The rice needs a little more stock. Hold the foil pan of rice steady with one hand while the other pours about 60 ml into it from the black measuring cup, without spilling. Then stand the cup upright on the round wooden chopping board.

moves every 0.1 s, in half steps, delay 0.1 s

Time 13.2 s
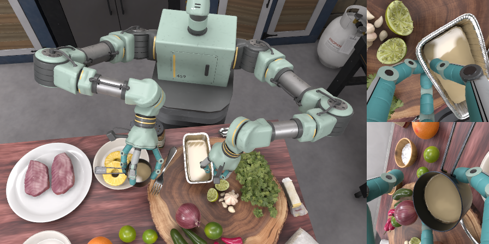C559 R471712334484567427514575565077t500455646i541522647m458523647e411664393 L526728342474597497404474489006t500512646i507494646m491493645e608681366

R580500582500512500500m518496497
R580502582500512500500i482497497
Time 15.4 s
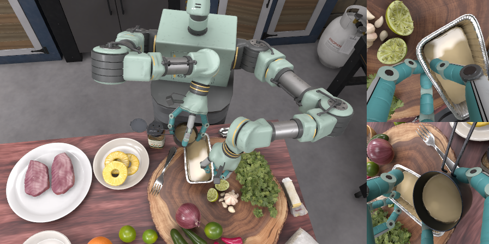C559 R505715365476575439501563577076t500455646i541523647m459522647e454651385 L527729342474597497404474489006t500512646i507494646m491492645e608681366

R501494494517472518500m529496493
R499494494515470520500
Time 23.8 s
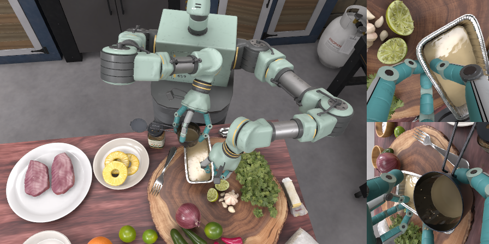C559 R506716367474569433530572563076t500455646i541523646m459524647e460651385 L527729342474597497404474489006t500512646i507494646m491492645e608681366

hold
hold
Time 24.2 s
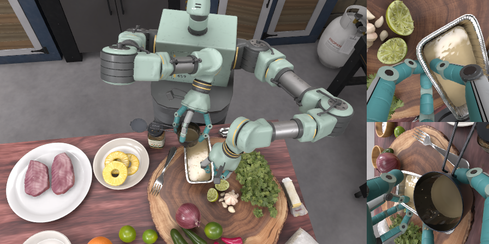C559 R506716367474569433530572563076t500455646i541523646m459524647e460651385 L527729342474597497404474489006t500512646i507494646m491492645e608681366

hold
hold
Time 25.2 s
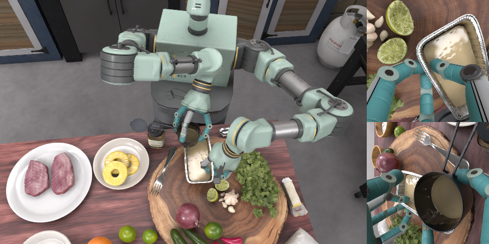C559 R506716367474569433530572563077t500455646i541524647m459524647e460651385 L527729342474597497404474489006t500512646i507494646m491492645e608681366

hold
hold
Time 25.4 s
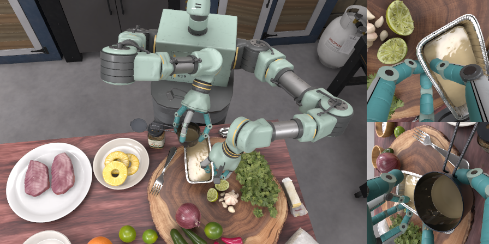C559 R506716367474569433530572563077t500455646i541524647m459524647e460651385 L527729342474597497404474489006t500512646i507494646m491492645e608681366

hold
hold
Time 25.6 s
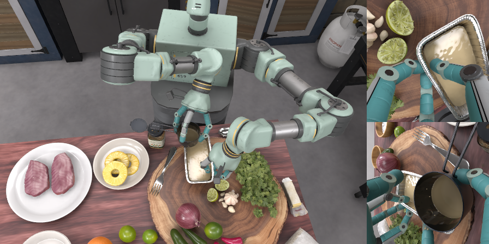C559 R506716367474569433530572563077t500455646i541524647m459524647e460651385 L527729342474597497404474489006t500512646i507494646m491492645e608681366

hold
hold
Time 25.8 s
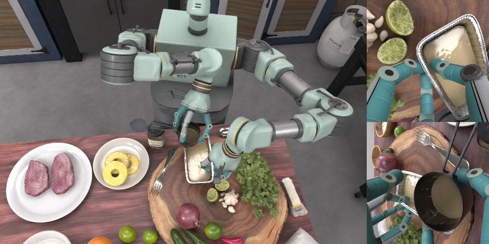C559 R506716367474569433530572563077t500455646i541524647m459524647e460651385 L527729342474597497404474489006t500512646i507494646m491492645e608681366

hold
hold
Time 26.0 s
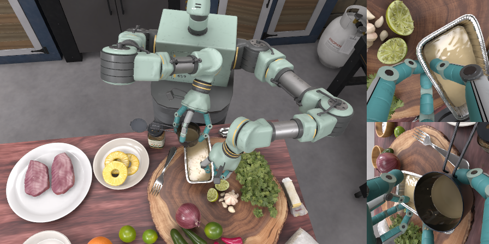C559 R506716367474569433530572563077t500455646i541524647m459524647e460651385 L527729342474597497404474489006t500512646i507494646m491492645e608681366

Ri456492485
hold
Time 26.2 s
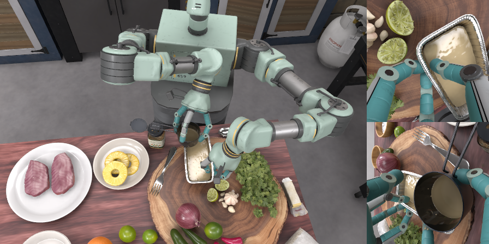C559 R506716367474569433530572563077t500455646i541524647m459524647e460651385 L527729342474597497404474489006t500512646i507494646m491492645e608681366

hold
hold
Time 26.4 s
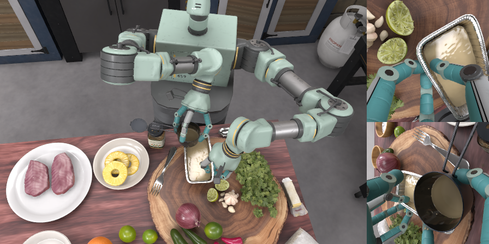C559 R506716367474569433530572563077t500455646i541524647m459524647e460651385 L527729342474597497404474489006t500512646i507494646m491492645e608681366

hold
hold
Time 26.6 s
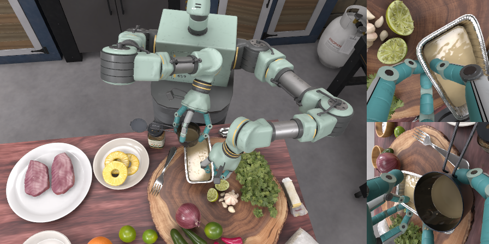C559 R506716367474569433530572563077t500455646i541524647m459524647e460651385 L527729342474597497404474489006t500512646i507494646m491492645e608681366

Ri457492485
hold
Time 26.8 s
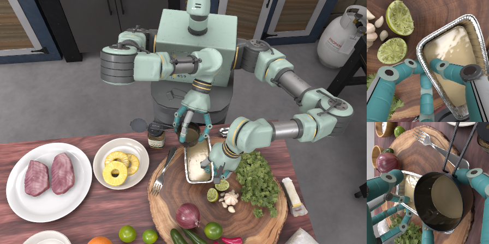C559 R506716367474569433530572563077t500455646i541524647m459524647e460651385 L527729342474597497404474489006t500512646i507494646m491492645e608681366

hold
hold
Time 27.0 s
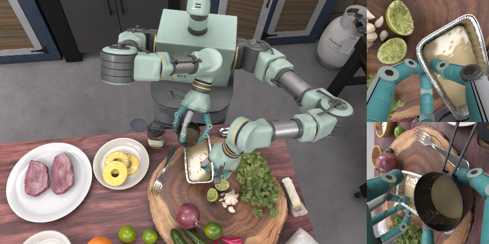C559 R506716367474569433530572563077t500455646i541524647m459524647e460651385 L527729342474597497404474489006t500512646i507494646m491492645e608681366

hold
hold
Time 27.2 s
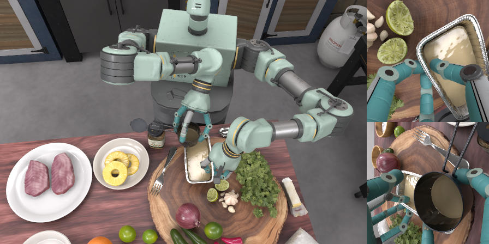C559 R506716367474569433530572563077t500455646i541524647m459524647e460651385 L527729342474597497404474489006t500512646i507494646m491492645e608681366

hold
Ri457491485
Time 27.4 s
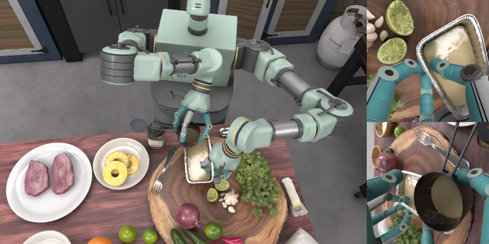C559 R506716367474569433530572563077t500455646i541524647m459524647e460651385 L527729342474597497404474489006t500512646i507494646m491492645e608681366

hold
hold
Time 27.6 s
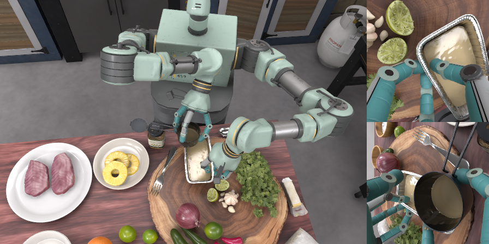C559 R506716367474569433530572563077t500455646i541524647m459524647e460651385 L527729342474597497404474489006t500512646i507494646m491492645e608681366

hold
hold
